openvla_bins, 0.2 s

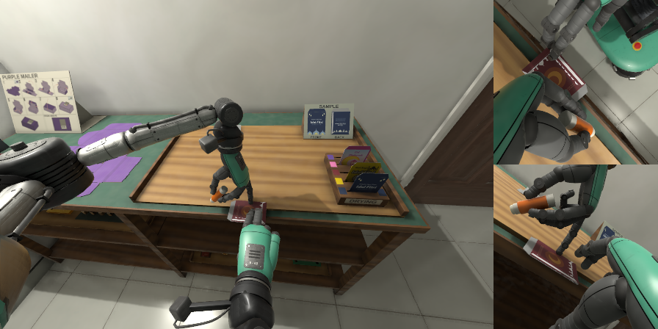R 18 176 431, 13 24 96, 9 -97 23, 91, tips 17 -6 125, 24 106 124, 6 95 126, -10 39 64, -21 38 57. L -75 81 480, -57 63 53, -78 -62 -12, 12, tips 16 -32 124, 21 -59 127, 4 -58 126, -22 -136 106, -20 -37 55. Base. Head 18 29. Camera 1205, -7 -74 -67

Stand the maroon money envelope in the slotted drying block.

128 128 128 128 128 128 255 128 127 127 128 128 128 128 135 128 128 129 128 128 128 128 128 128 128 128 128 128 0 128 128 128 128 128 128 128 128 128 128 128 128 128 128 128 128 128 128 128 128
